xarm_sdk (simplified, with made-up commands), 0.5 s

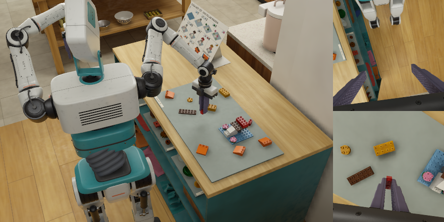R 142 -534 879, 0 1 -100, -89 -46 0, 14. L 440 -6 1172, 0 0 -100, 0 100 0, 128. Base. Camera -1179 69 2165, 71 -22 -67, -32 -95 -3
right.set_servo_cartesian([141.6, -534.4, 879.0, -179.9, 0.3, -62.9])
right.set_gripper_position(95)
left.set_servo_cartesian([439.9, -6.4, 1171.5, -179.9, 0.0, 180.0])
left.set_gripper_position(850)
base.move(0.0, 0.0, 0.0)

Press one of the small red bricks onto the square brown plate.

right.set_servo_cartesian([60.2, -617.8, 905.3, -179.9, -0.1, -75.9])
right.set_gripper_position(0)
left.set_servo_cartesian([440.0, -6.3, 1171.3, -180.0, 0.0, 180.0])
base.move(0.1, 0.0, 0.0)
